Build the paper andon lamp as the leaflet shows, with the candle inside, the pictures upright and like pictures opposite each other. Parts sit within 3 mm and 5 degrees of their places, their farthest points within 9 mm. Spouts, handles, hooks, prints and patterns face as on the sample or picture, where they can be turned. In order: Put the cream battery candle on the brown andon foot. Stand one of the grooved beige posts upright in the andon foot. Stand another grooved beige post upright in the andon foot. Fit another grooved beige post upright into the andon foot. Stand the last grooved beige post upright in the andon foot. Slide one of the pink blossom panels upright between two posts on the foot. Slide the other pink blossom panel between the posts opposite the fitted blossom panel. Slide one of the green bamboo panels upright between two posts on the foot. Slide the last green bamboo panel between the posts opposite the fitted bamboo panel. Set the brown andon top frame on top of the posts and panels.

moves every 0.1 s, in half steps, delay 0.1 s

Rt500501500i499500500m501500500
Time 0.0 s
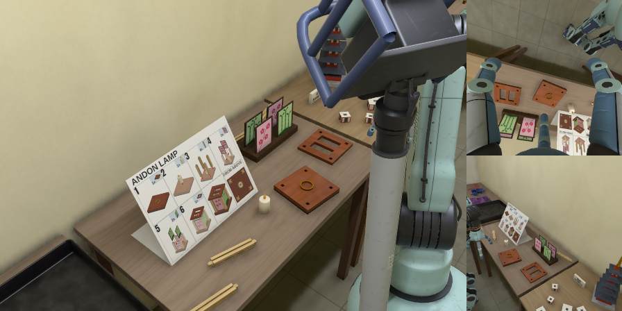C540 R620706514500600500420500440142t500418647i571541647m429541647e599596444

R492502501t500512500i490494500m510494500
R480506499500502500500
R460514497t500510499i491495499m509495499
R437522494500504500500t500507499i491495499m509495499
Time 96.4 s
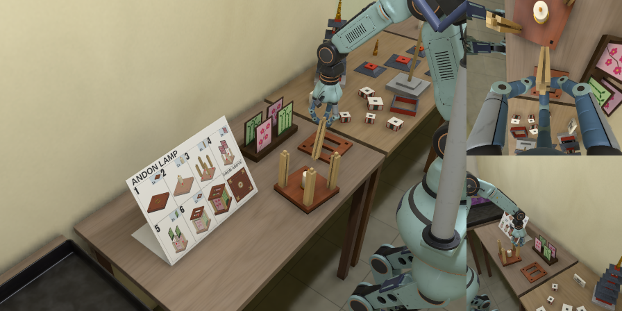C540 R577722561500600500448500585018t500478647i514509647m489506644e623602518

hold
hold
hold
hold
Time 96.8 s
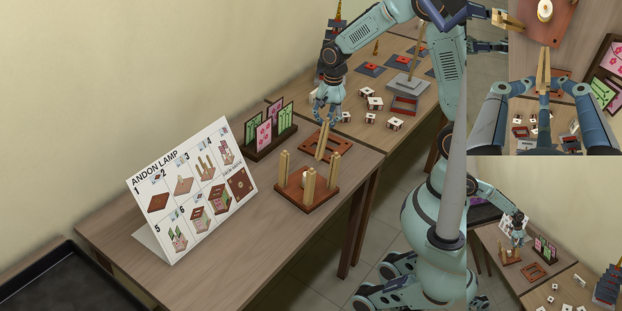C540 R576723562501600499448501585018t500478647i514509647m489506644e623602518

hold
hold
R496500498502492502500
R492502497502484502500
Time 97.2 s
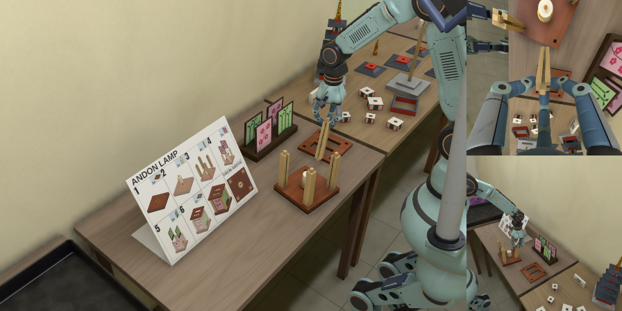C540 R576723562500600500447500585018t500478647i514509647m489506644e623601518

R485504491506470504500
R479504489508456505500
R473504486513444507500
R471506484515438507500
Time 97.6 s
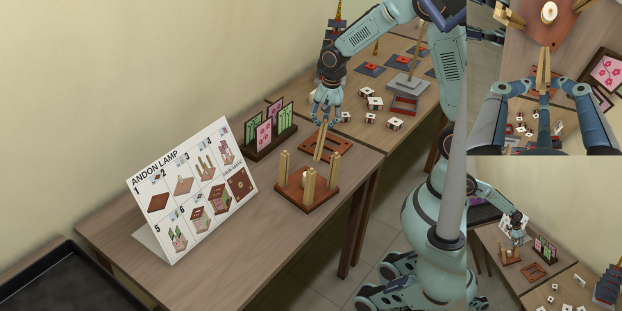C540 R573723560496600505426494567018t500478647i514509647m489506644e623601516

R471508484516436505500
R469508484516436503500
R469508486518438501500
R471510486518440501500
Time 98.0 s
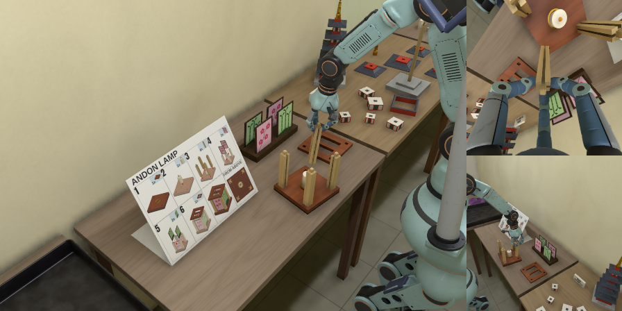C540 R565725557489598513404486523018t500478647i514509647m489506644e622601514

R477512488516450501500
R481514489514462501500
R487514493508476499500
R494512496504488500500
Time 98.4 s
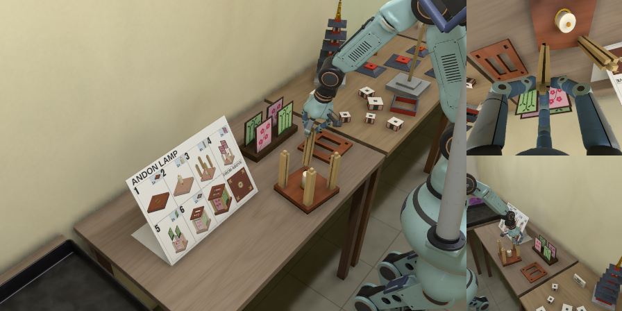C540 R561728554483597520402486487018t500478647i514509647m489506644e619602513

R498508500502496500500
R500502500
hold
hold
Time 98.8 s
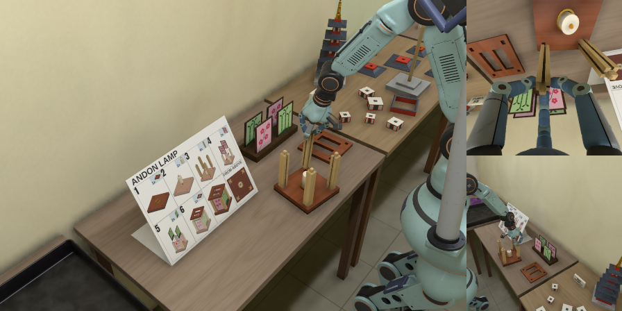C540 R560729554483596521402486483018t500478647i514509647m489506644e619602513

Rm496502502
Rt500505498i496493497
hold
Rm497502501
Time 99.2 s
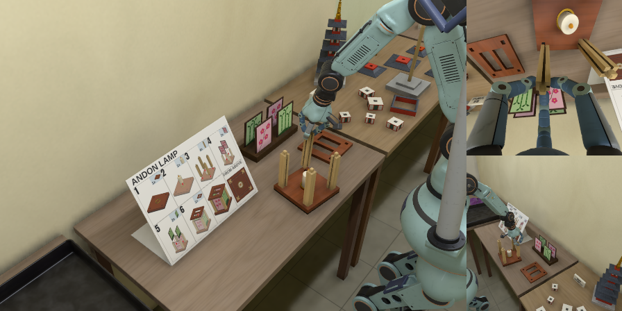C540 R560729554483596520402486483021t500478647i515509647m486508645e619602513

Rm497502501
hold
Rm497502501
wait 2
R500502500500498500500
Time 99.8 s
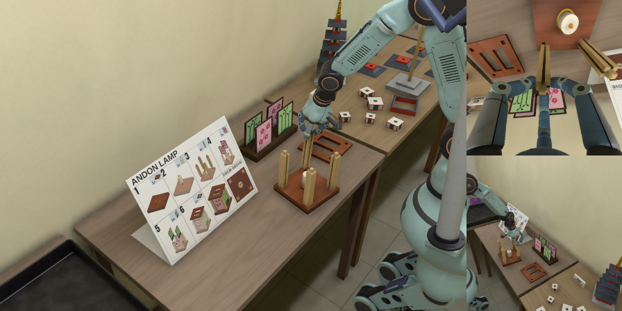C540 R560729554483596520402486483024t500478647i515509647m482511647e619602513

R500504500502496498500
R500508498502494496500
R498508498502492496500
R500506498502492496500
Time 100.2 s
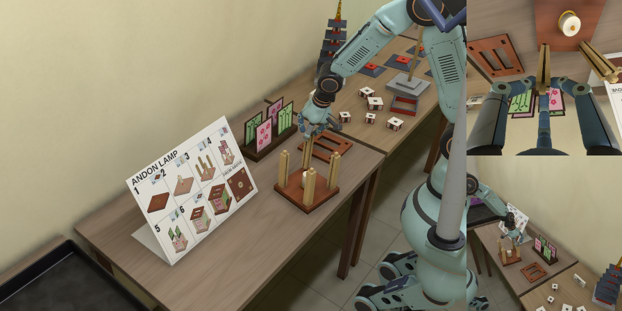C540 R560731554484597521403489479024t500478647i515509647m481511647e617603514

R500504498
R500502500502498498500
hold
hold
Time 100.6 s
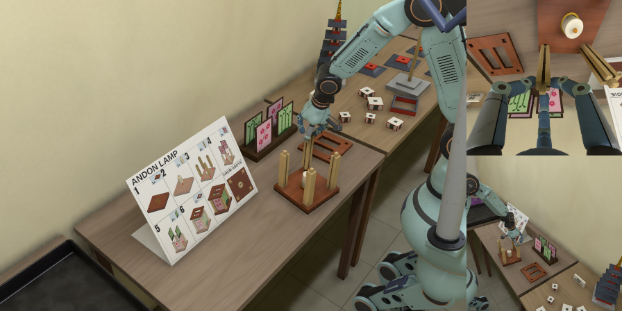C540 R560731554485597521403490477024t500478647i515509647m481511647e617603514

hold
hold
hold
hold
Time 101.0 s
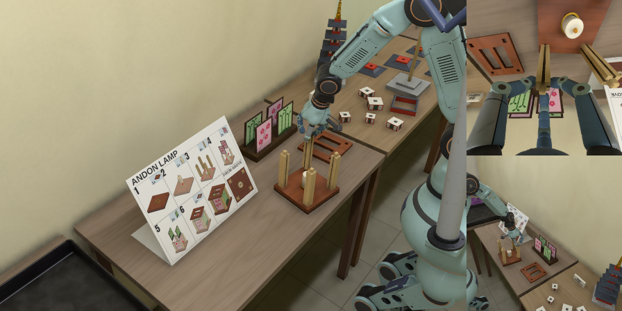C540 R560731554485597521403490477024t500478647i515509647m481511647e617603514

R500504498
R502506496
R502508498
R500508500
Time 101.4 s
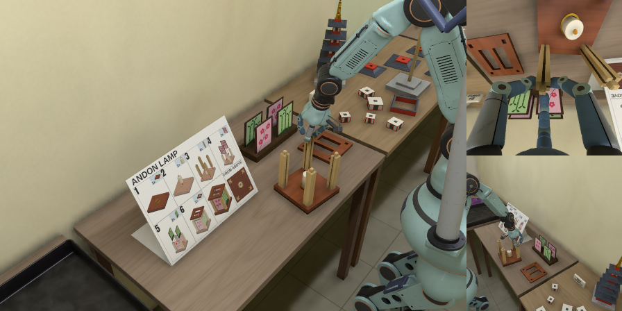C540 R560732553485597522403490477024t500478647i515509647m481511647e616603514

R500510500
R500510500
hold
R500504500
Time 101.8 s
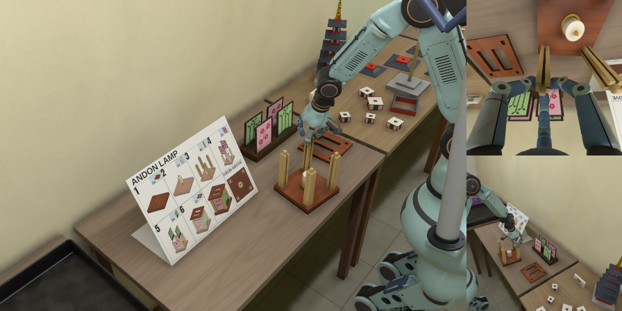C540 R560734553485597521403490477024t500478647i514509646m481511647e615604515

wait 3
R498504500t500503499i498496499
R498506500t500501500i499500500
R500510500t500498500i502501500m498501500
R500516502498500500500t500496500i504502500m496502500
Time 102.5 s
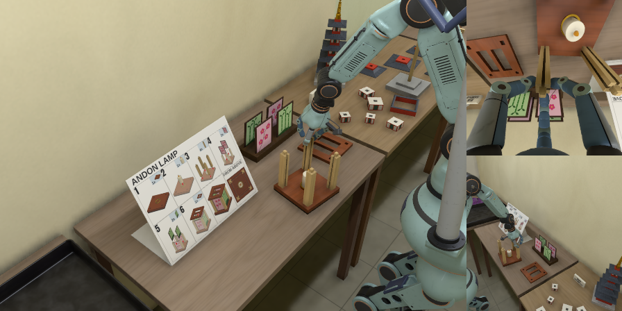C540 R560735553485597521403490477026t500477647i514510647m481511647e614605515

R500532504492504495500t500489500i513506500m491505500
R498548504483506491500t500487500i517508500m490506500
R498560506479508489500t500492500i512506500
R498564506479508487500
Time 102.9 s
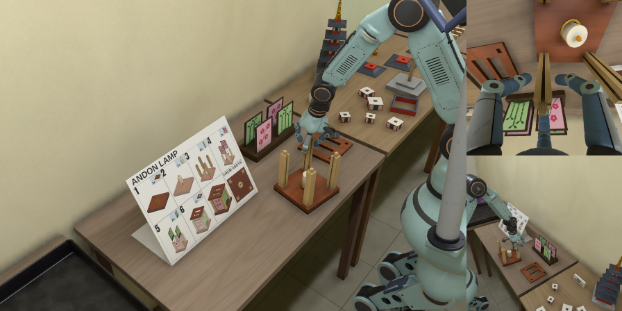C540 R560745554492599511402494482052t500465647i529517647m472516647e607611522

R500552504485506491500
R500536502
R502528500
R500524500500500500500
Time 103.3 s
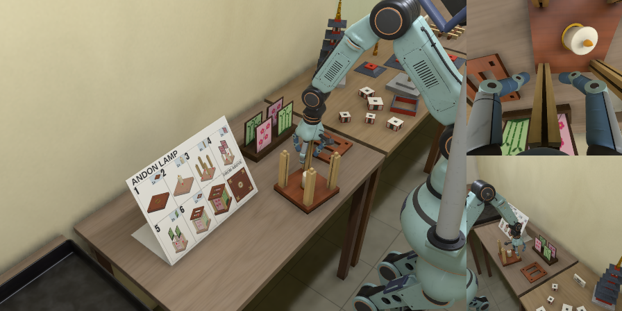C540 R560753554496600505401497484054t500465647i530518647m470517647e601617527

R500528500
R500528500
R500520500
hold
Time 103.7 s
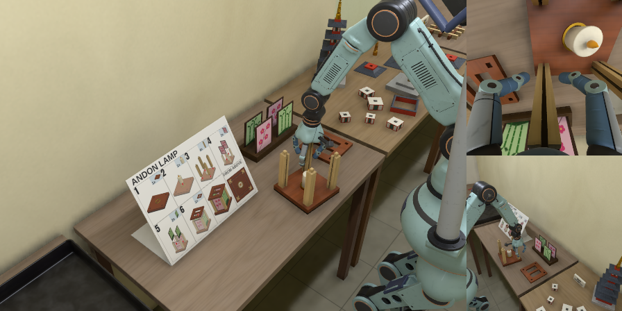C540 R560755554496600505401497485054t500465647i530518647m470517647e600619527

hold
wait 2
R502510500t500506500i495497500m505497500
R502500500
R500484500t500506500i495497500
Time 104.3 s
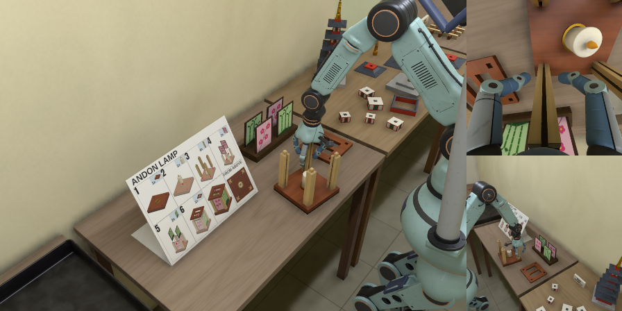C540 R560755554496600504401497485047t500469647i527516647m473516647e601618527

R500460500t500503499i497498499m503498499
R500430500t500506498i493496498m507496498
R500408500t500501500i499499500m501499500
R500394500
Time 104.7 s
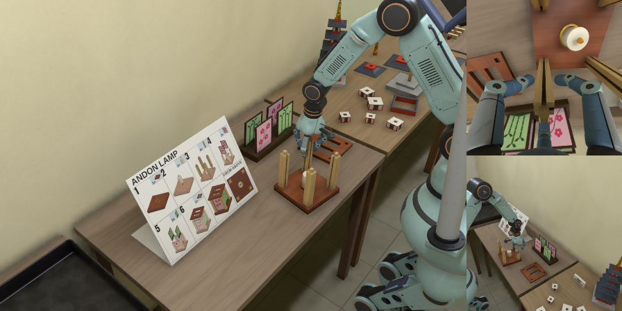C540 R560741554496600505401497485035t500474646i522513646m478513646e608611522

R494390502500504500500m498501501
R472416524498520498500
R445448548494536496500
R424478567494548496500
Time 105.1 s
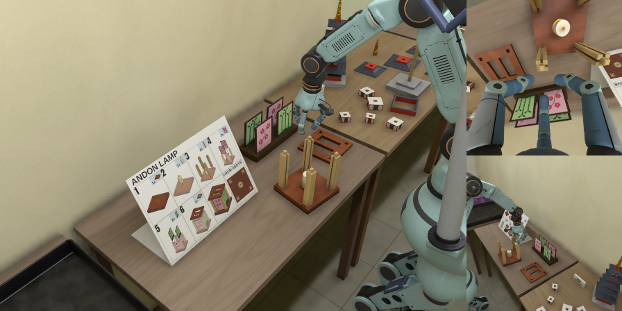C540 R554722559497600504400497499039t500473647i524514647m476513647e613607519

R415494576494554496500
R413502578496556496500
R413506578496554498500
R413512576498554498500
